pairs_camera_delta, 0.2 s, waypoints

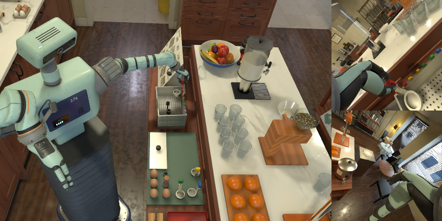R -276 159 757, -5 67 74, 66 58 -47, 81, tips 13 -10 103, 18 89 104, 3 90 105. L 104 -176 1808, -5 67 74, -100 3 -9, 8, tips 13 -28 105, 17 -49 105, 3 -48 105. Base. Camera 1420, 5 -67 -74

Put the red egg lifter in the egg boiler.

R: position x=+0 y=+0 z=+0 | L: position x=-1 y=+3 z=+3 rotation rx=+0.1 ry=+0.0 rz=+0.0 grip=-8 thumb thumb_x=+0 thumb_y=-12 thumb_z=-4 index index_x=+1 index_y=+6 index_z=-3 middle middle_x=+0 middle_y=+5 middle_z=-2 | base forward=+0 left=+0 turn_left=+0.0
